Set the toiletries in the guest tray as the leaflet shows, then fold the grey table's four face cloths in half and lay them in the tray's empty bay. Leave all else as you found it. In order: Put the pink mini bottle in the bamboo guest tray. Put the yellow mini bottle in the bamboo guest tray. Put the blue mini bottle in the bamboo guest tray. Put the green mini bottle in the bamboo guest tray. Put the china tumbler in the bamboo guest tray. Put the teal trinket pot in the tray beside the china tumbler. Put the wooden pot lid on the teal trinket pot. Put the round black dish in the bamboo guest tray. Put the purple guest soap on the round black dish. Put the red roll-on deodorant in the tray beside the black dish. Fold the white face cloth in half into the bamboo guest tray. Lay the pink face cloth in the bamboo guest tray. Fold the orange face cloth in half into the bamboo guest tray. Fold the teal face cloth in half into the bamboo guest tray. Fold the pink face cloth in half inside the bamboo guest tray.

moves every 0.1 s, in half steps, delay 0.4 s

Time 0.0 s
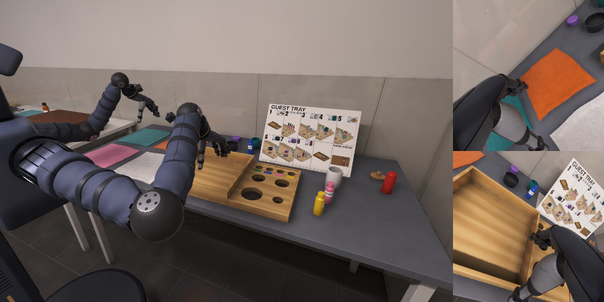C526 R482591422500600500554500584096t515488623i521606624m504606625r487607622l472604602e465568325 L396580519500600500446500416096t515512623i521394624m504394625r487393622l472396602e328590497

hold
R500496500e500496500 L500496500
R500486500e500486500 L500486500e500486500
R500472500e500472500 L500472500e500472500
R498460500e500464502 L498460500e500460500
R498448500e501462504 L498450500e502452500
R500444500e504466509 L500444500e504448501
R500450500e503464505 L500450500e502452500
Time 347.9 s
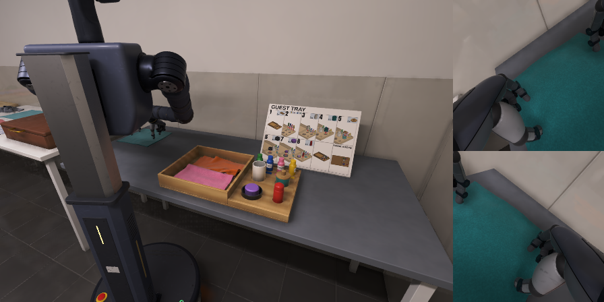C526 R382627576488599505529498596034t515513624i515580625m506543574r490540566l479539559e446570500 L341627593513599495452502412033t515486624i515420626m506456574r490459566l479461560e296557504

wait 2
R500502498 L500502500
R500506498e501494504 L500506500
R500508500e503490507 L500508500
R502506502e503490507 L500508500
Re502496502
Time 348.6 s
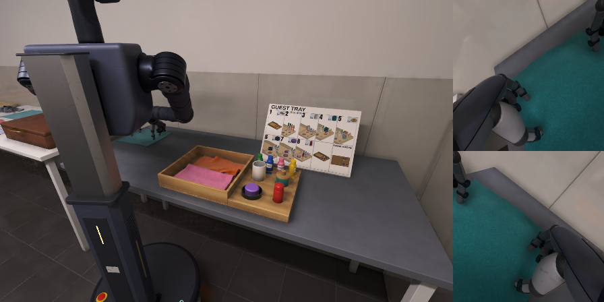C526 R382627576488599505529498596034t515513624i515581625m506543574r490540566l479539559e446570501 L341627594513599495452502412033t515486625i515420626m506456574r490459566l479461560e297557504

R500502500
hold
hold
R502500502t500505500i500496500 L502502502t500495500i500504500
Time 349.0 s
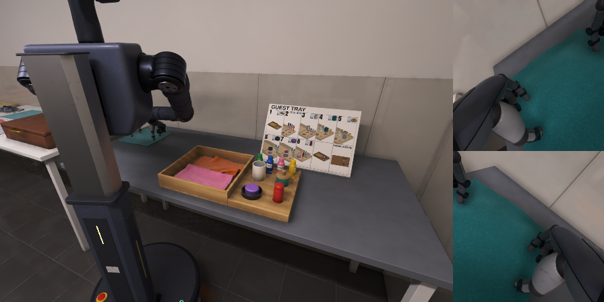C526 R382629576487599505529498596034t515513624i515581625m506543574r490540566l479539559e446568502 L341629594513599495452502412033t515487624i515420626m506456574r490459566l479461560e298557504

R503500505t500512500i500488500e504490509 L503502505t500487500i500512500
R505500507t500512500e506486511 L502502509i500512500
R506500509t500512500i500488500e504486511 L502502509t500488500i500513500
R504502509t500511500i500489500e502488509 L502502509t500488499i500507499
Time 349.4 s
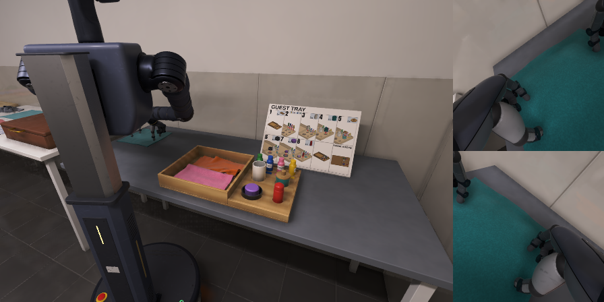C526 R382629576487599505529499596033t515514624i515580625m506543574r490540566l479539559e446568502 L341629594513599495452502412033t515487625i515420626m506456574r490459566l479461560e298557504

R504502509t500503499i500496499e502488509 L504502509t499489499i500507499
R503502507t501513496i502487496m500500498r500500498l500500498e501488508 L502502509t499494499i500506499
R503500507t501522493i503480493m500500497r500500497e501488508 L502502509t499495499i500504500
R504500509t502523493i503479493l500500497e501488508 L502502509t500497499i500502499
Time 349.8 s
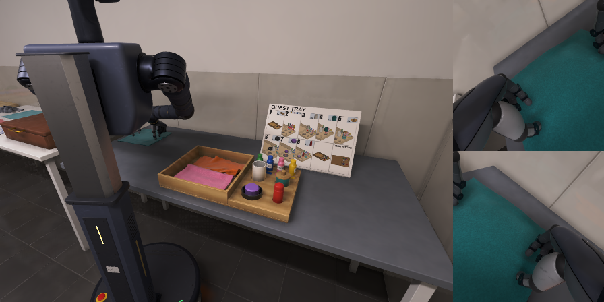C526 R383629578487599505529498596014t515526625i515566626m506543574r490540566l479539559e447566504 L342629595513599495452502412016t516476625i515434626m506456574r490459566l479461560e299558505

R505500507t501515495i502487495m500500497r500500497e501488508 L502502509t501488497i502510497m500500498r500500498l500500498
R505502507t501514495i502487495m500500497r500500497l501501498e501488506 L502500509t502479493i503517493m500500497r500500497
R504502509m500500497l501501498e501488506 L504500509t502478492i503518493l501500497
R504502509t501513495i502488495m500500497r500500497l501501498 L502500509m500500497r500500497l501499497
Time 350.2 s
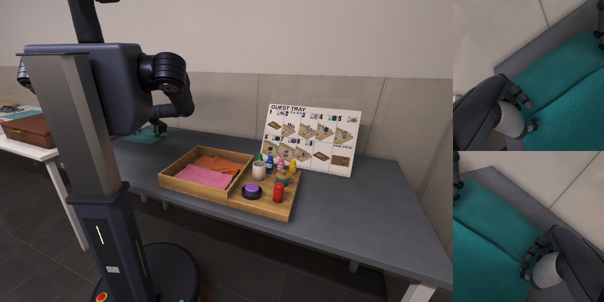C526 R384629580487599505529498596000t516538622i517554623m506543571r490540563l479539557e447563506 L342629597513599495452502412007t516470624i516440624m506456574r490459566l479461560e301558507

R503502507t501511496i502490496m500500497l500500498 L502500509m500500497r500500497
R503502505t500508498i501494498m500500497r500501497l500500498 Lt501484494i502513495m500500497l500500498
Rt500504499i500497499m500500497l500500498 Lt501485495i502512496m500500497r500500497l500500498
Rt500502500i500499500m500500497 Lt501488496i502510497m500500497l500500498
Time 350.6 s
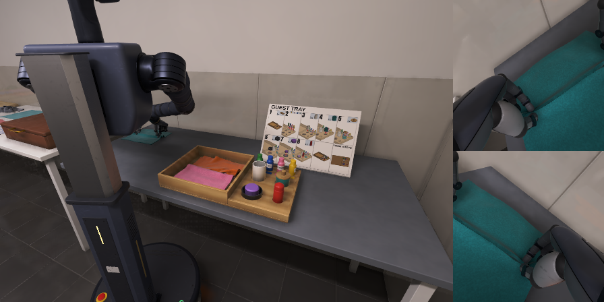C526 R385629581487599505529499596000t516538622i517553623m506543568r490540560l479540555e447561507 L343629598513599495452502412000t516463623i517446623m506456571r490459563l479461557e304558508

Rt500501500i500500501m500501499r499502499l500501499 Lt500491497i501507498m500500497r500500497l500499498
Rm500501501r500501501l500500501 Lt500490497m500500497l500499498
Rt500507498i501494498 Lt500486496i501510496m500500497r499499498
Rt501514496i502488495m500500501 Li502511496l500499498
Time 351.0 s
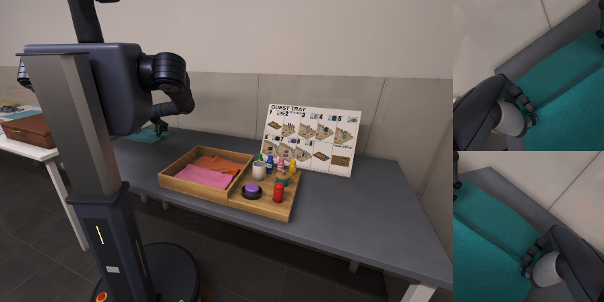C526 R385629581487599505528499596000t516537623i517554623m506544565r490541558l479540552e447561507 L343629599513599495452502412000t516463623i517446623m506456568r491460559l479460554e304558508

Ri502488495m500500499r500501499l500501499 Lt501485495m500499498
R500502502t501514495m500500498r499501498 Li502512496r500499499
Rt501514495i502488495 Li502512495
Rl500500499 Lt501485495r500498499
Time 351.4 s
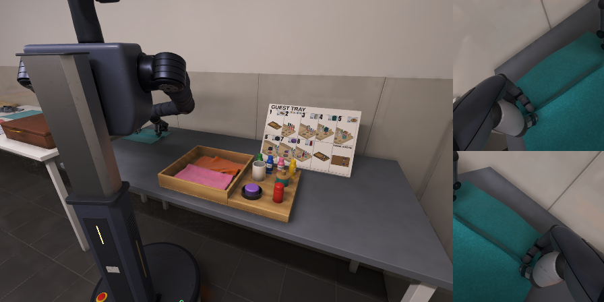C526 R385628581487599505529498596000t516537623i517553624m506544565r490542559l479540553e447561507 L343628599513599495452502412000t516463624i517446624m506456564r490459557l478459551e304557508

Rr500501499l500500499 Li502513495
hold
Rm500501499 Lt501484494
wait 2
R502500500 L500500500
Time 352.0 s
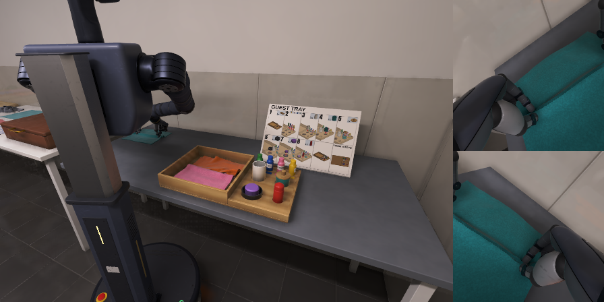C526 R385628581487599505529499596000t516538623i517553624m507546563r490543556l478542551e447560507 L343628599513599495452502412000t516463624i516446624m506455563r490457556l478458551e304557508

R500498500 L500498500
R500494502i502488495 L500494500
R498492500 L500492500
R498492498 L500490498
R498490498 L500490498
R498488498t501511496 L498488498
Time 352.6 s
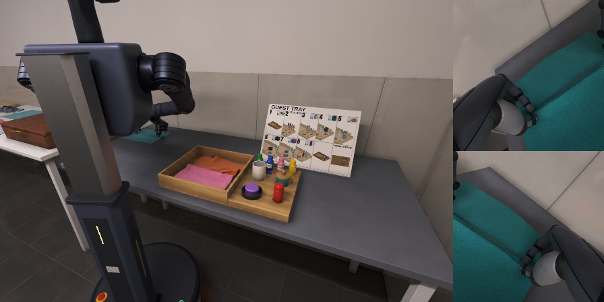C526 R385628581488599505529498596000t516541622i517549623m507546563r490543556l478542551e447560508 L343628599513599495452502412000t516463624i516446624m506455563r490457556l478458551e304557508

R498486498 L501486496
R498484498i502490496 L501484496
R498482498t500500502i499502503m500498512r500497510l501497509 L499482496
L498488498
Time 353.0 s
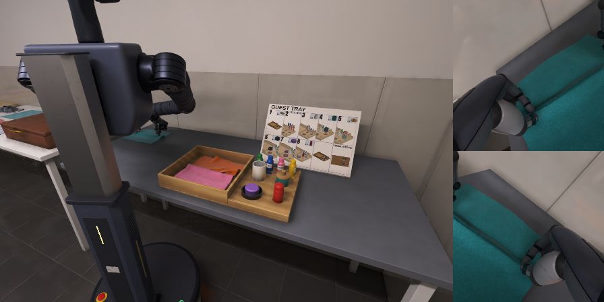C526 R385626581488599505529498596000t515541623i517550623m507546563r490543556l478542551e448560508 L343626598513599495452502412000t516463624i516446624m506455563r490457556l478458551e302556508

R500496498t500501501i499499501 L500496500498500500500
Rt501503499i501496499
Rt501510497i502489496m500500498r500500499l500501499
Rt502516494i503483493m500500497r500500497l501500497
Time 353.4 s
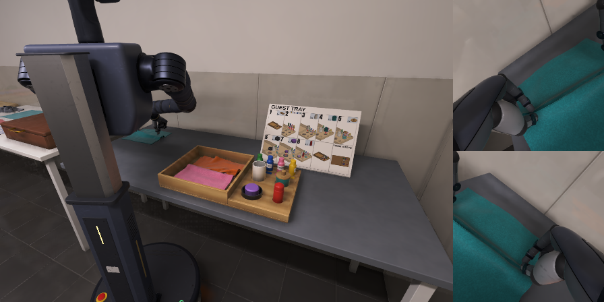C526 R384622581488599505529498596000t514540624i516553626m507543571r490541563l479539557e449559508 L343623598513599495452502412000t516463624i516446624m506455563r490457556l478458551e299555507

Rt502512496i502488496r500500498l501500498
R498500498t501504498i500497499
R499500496t501491500i499510501m500500502r500500501l500500501
R497500493t500484500i497520501r500500502
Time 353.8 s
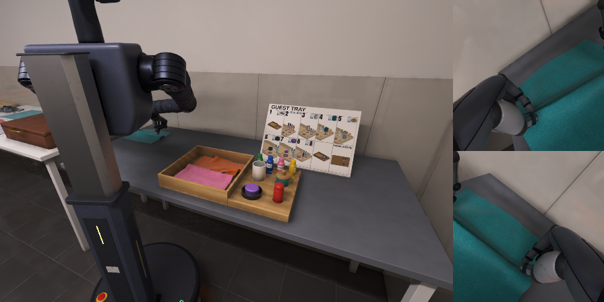C526 R385622581488599505529498596000t515541624i517550625m507543573r490541565l479539559e449559508 L343623598513599495452501412000t516463624i516446624m506455563r490457556l478458551e300555507

R497502493t500485500i497521501l500500502
R497504493i498511499m500500501
R497506493t500496500r500500501
R499508496i500499499
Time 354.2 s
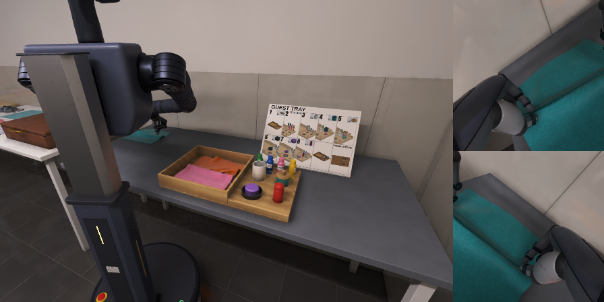C526 R384622580488599505529498596001t515535624i517558626m507543573r490540565l479539558e449559508 L343623598513599495452501412000t516463624i516446624m506455563r490457556l478458551e300555507

R499510496
R498512498
R500514500
R500516500t500501500
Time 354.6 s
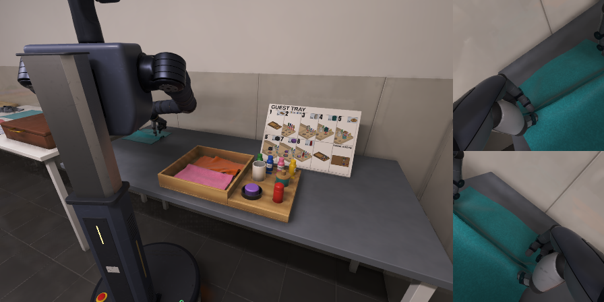C526 R384624579488599505529498596017t515525624i515569625m507543574r490540566l479539560e449560508 L343623598513599495452501412000t516463624i516446624m506455563r490457556l478458551e300555507

R500514500
R500510498
R500508500
Ri500499500
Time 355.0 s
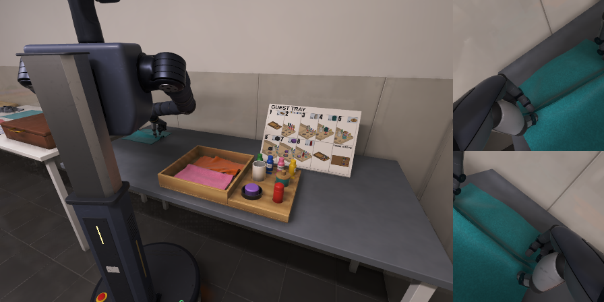C526 R383627578488599505529499596017t515525624i515569625m507543574r490540566l479539560e448561507 L343623598513599495452501412000t516463624i516446624m506455563r490457556l478458551e300555507

R500502500
hold
hold
Ri500499500
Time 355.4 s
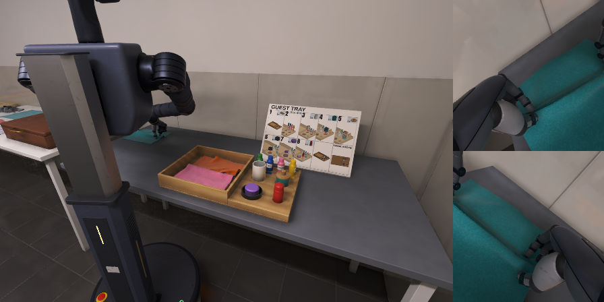C526 R384629578488599505529499596016t515525624i515569625m507543574r490540566l479539560e447562507 L343623598513599495452501412000t516463624i516446624m506455563r490457556l478458551e300555507

R502500502t500504500i500495500
R503500505
R503500505t500504500i500494500
R501500504t500504500i500494500
R501500504t500504500i500494500
R501500504t500504500i501494500
Rt500505500i501494500
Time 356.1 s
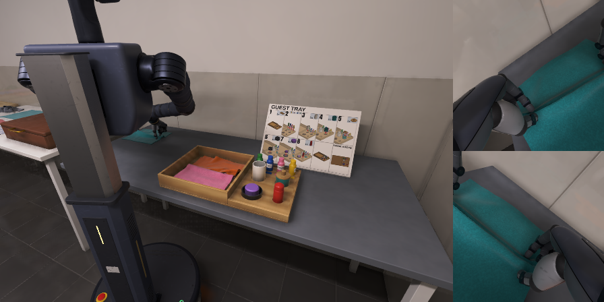C526 R384629579488599505529499596012t515528624i515565626m507543574r490540566l479539560e447562507 L343623598513599495452501412000t516463624i516446624m506455563r490457556l478458551e300555507

R502500500t500505500i501493500
Rt500506500i501493500
Rt500506499i501492498
Rt500507499i501492497
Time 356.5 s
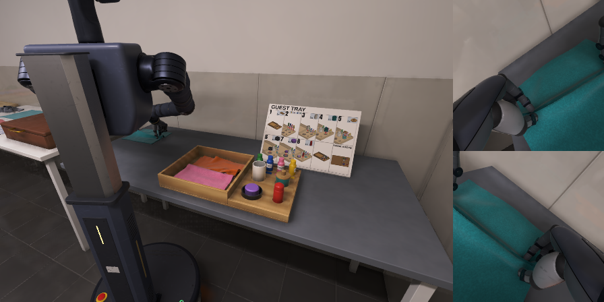C526 R384629580488599505529499596006t515531625i516559626m507543574r490540566l479539560e447562507 L343623598513599495452501412000t516463624i516446624m506455563r490457556l478458551e300555507

Rt500505499i501496499
R500502500t501512497i502490497m500500499r500500499l500501499
Rt501519494i503484494m500500497r500500497l501500497
Rt501522492i503479491
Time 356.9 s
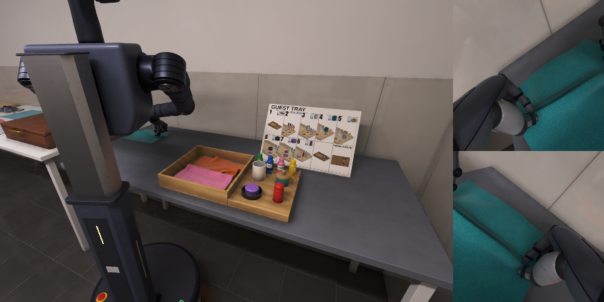C526 R384629580487599505529498596000t515533625i516552626m507543574r490540566l479539560e447562507 L343623598513599495452501412000t516463624i516446624m506455563r490457556l478458551e300555507

Rm500500497r500500497l501500497
Rm500500497r500500497l501500497
R500498500m500500497
R500496500m500500497r500500497l500500498
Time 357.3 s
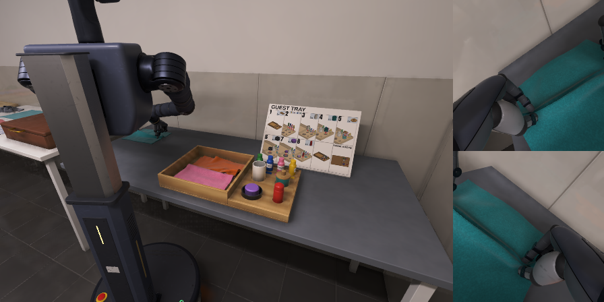C526 R384629580488599505529499596000t516534625i519552626m507543572r490540564l479539558e447562507 L343623598513599495452501412000t516463624i516446624m506455563r490457556l478458551e300555507

R500494500m500500497r500500497l500500498
R500492500m500500497l500500498
R500488500m500500497r500501497l500501498
R500488500m500500497
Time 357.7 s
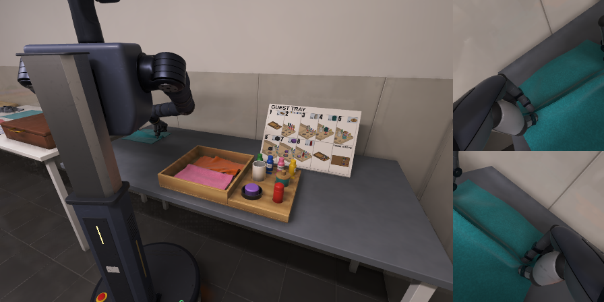C526 R384628580488599505529499596000t516534625i518552626m507544569r490540561l480539555e447562507 L343623598513599495452501412000t516463624i516446624m506455563r490457556l478458551e300555507

R500486500m500501498
R500484500r500501499l500501499
R500482500m500501499 L500498500
R500482500r499501499l500501499 L500496500
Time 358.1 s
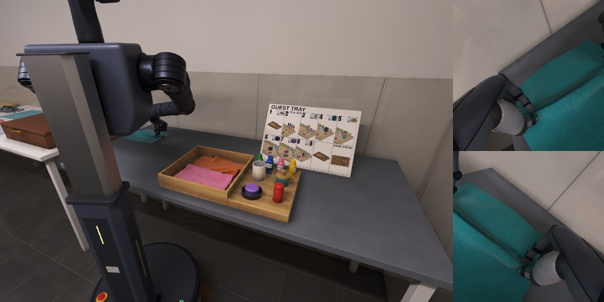C526 R384627580488599505529498596000t516534625i518552626m507544565r490541558l479540552e448561507 L343623598513599495452501412000t516463624i516446624m506455563r490457556l478458551e300555507

R500480500r499501499l500501499 L500490500
R500478500 L500482498500502500500
R500474498500498500500r500501499e508484510 L500474498502504502500
R500470498500498498500 L500468498
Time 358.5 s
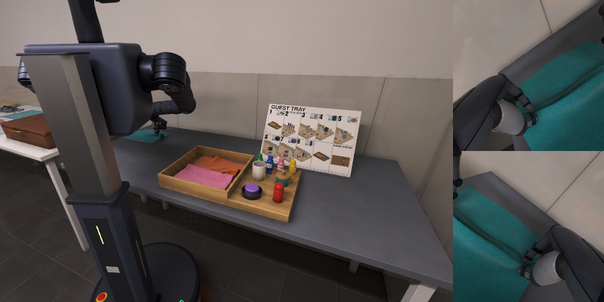C526 R384623580488599505529498596000t516534625i518552626m507545563r490542557l478541551e449560508 L343622598513599494452501412000t516463624i516446624m506455563r490457556l478458551e300555507

R500466500498498498500r500501500 L500466498502502502500
R500466498498498498500 L500466498500504502500
R500466498498496498500 L500466498
R500466498 L500464500502504500500
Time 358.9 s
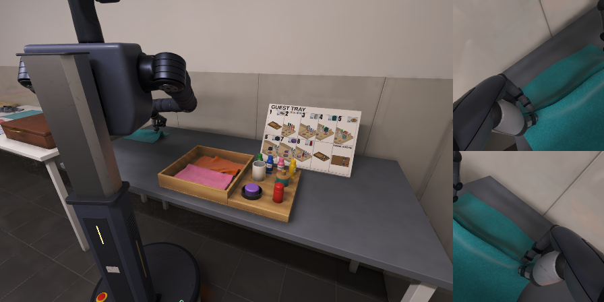C526 R384618580488599505528498596000t516534625i518552626m507545563r490542556l478542550e451557509 L343618598512599495451502413000t516463624i516446624m506455563r490457556l478458551e298553507

R500466498500498498500 L498466498502504502500
R499466496500498498500 L501466496
R499464494498496498500 L499464492500504502500
R499460492 L500462490502504502500
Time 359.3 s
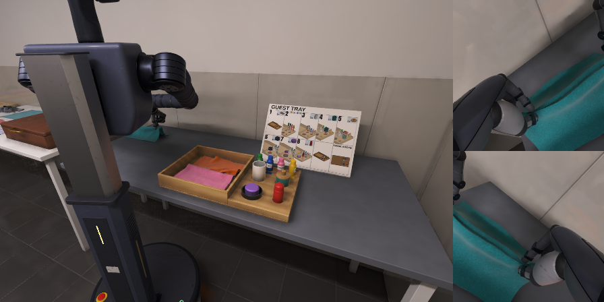C526 R384611580489599504526499597000t516534625i518552626m507545563r490543556l478542550e452554511 L343611597511599495449501414000t516463624i516446624m506455563r490457556l478458551e295550507

R498458487500496498500e510478510 L499458484
R497458481500496498500 L498456479502502502500
R498456479499496496500 L496454477502504502500
R496456477499496496500 L498456477
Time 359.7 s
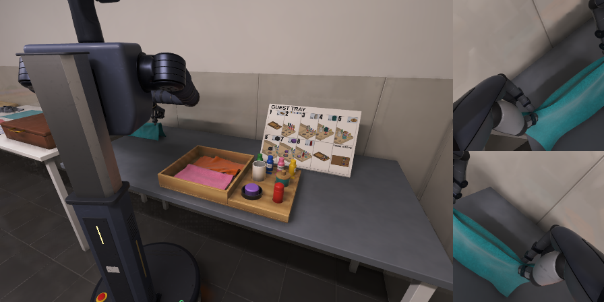C526 R384602578491599504524499597000t516534625i518552626m507545563r490543556l478542550e454551512 L342602596509600496446501416000t516463624i516446624m506455563r490457556l478458551e292547506

R496454479498496498500 L498456477500502502500e477478490
R496456479498496498500 L498456477502502502500e475474489
R497462481498496498500 L498462479502502502500
R499472486498496498500 L499474484500502502500
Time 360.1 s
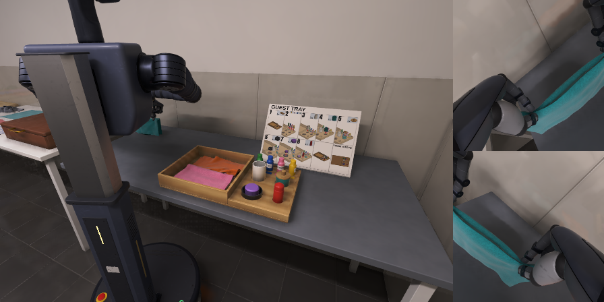C526 R384594575493600503522498598000t516534625i518552626m507545563r490543556l478542550e456547514 L342594592508600497445502417000t516463624i516446624m506455563r490457556l478458551e287543503

R499484492 L499484492
hold
L500498500
hold
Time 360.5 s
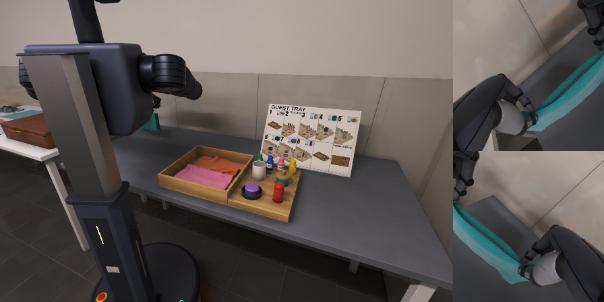C526 R383586571494600503519498598000t516534625i518552626m507545563r490543556l478542550e457544515 L341586588506600498444502417000t516463624i516446624m506455563r490457556l478458551e282539501

hold
hold
hold
hold
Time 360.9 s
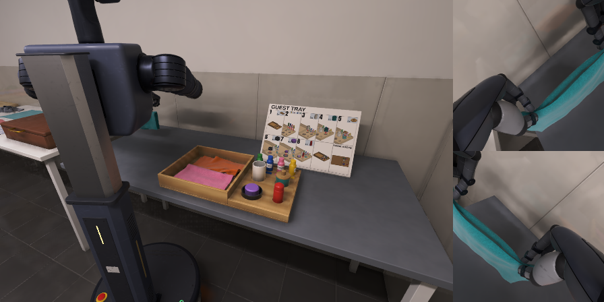C526 R383585570495600502518499598000t516534625i518552626m507545563r490543556l478542550e457544515 L341585587506600498444501417000t516463624i516446624m506455563r490457556l478458551e282538501

hold
hold
hold
hold
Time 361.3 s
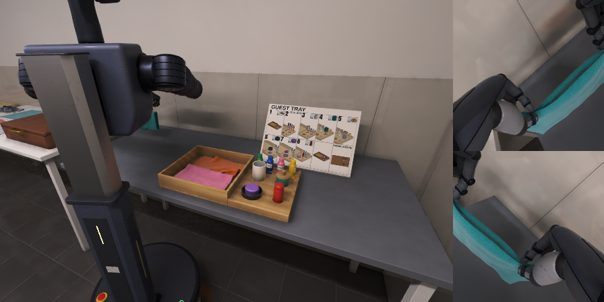C526 R383585570495600502518499598000t516534625i518552626m507545563r490543556l478542550e457544515 L341584587506600498444501417000t516463624i516446624m506455563r490457556l478458551e282538501

hold
hold
B500500499
B499500492
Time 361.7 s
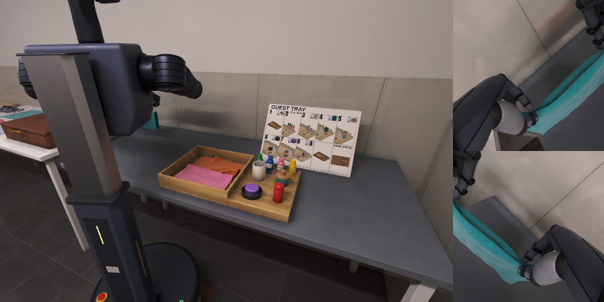C526 R383585570495600502518499598000t516534625i518552626m507545563r490543556l478542550e457544515 L341584587506600498444501417000t516463624i516446624m506455563r490457556l478458551e282538501

B496500477
B494500460
R507498497 L506498499 B492500446
L508498499 B490501437
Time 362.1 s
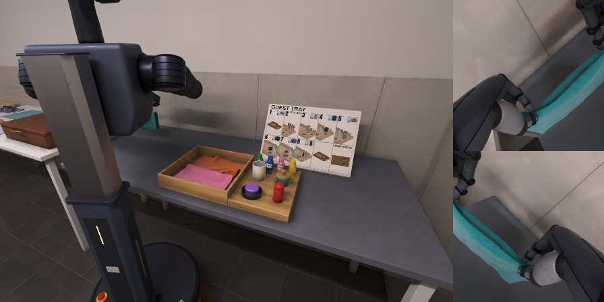C526 R383585570495600502518499598000t516534625i518552626m507545563r490543556l478542550e457544514 L342585587506600498443501418000t516463624i516446624m506455563r490457556l478458551e283538502

R506500499 B488501430
L502498498502502500500 B488501428
B489501431
L500500498500500500500 B490501437
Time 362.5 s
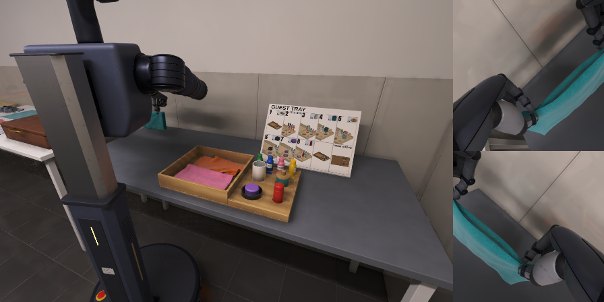C526 R405585566495600503533499594000t516534625i518552626m507545563r490543556l478542550e470544501 L367585590505600497432501427000t517463624i516446624m506455563r490457556l478458551e295539514

L498500500 B491500447
R498500502 B494500460
L496500501 B496500476
L496500501
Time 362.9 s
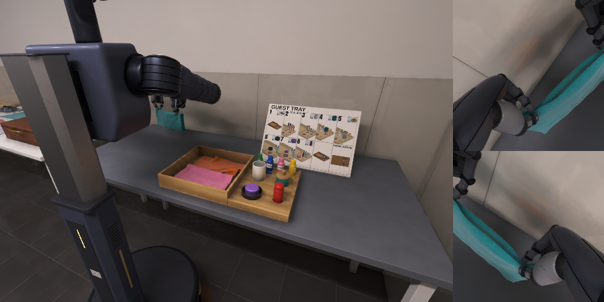C526 R434585556496600504551499586000t515534625i518552626m507545563r490543556l478542550e484544479 L401584587504600496418502443000t517463624i516446624m506455563r490457556l478458551e315539527

R495500503 L493502503
hold
hold
hold
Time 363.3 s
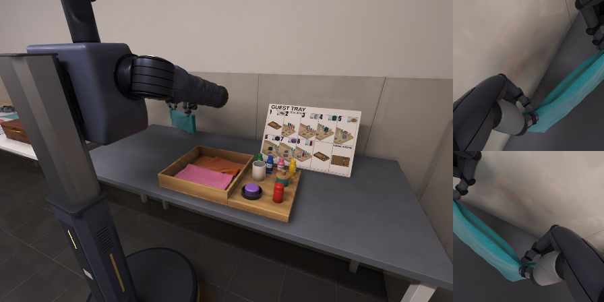C526 R444585550496600504558499581000t514535625i518552626m507545563r490543556l478542550e487544469 L414584584504600496414501450000t517463624i516446624m506455563r490457556l478458551e324539531

hold
hold
hold
hold
